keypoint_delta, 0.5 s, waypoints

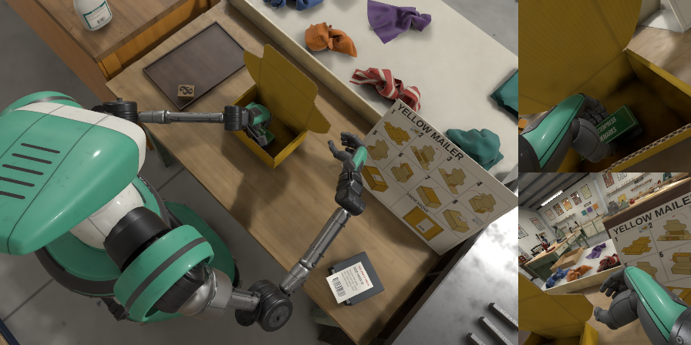R 285 1000 461, -43 47 77, 87 0 49, 29, tips 15 25 124, 22 69 125, 4 69 125, -12 68 121, -28 70 109. L 62 1154 569, 0 100 0, -70 0 -72, 44, tips 14 -13 124, 22 -73 126, 4 -71 124, -13 -73 122, -27 -69 109. Base. Camera 1183, 5 94 34, 100 -5 0

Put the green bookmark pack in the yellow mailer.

R500500500t500500500i500500500m500500500l500500500 L500449500490499491507500509t501501500i500492500m500489501r500492500l500486500 B500500500
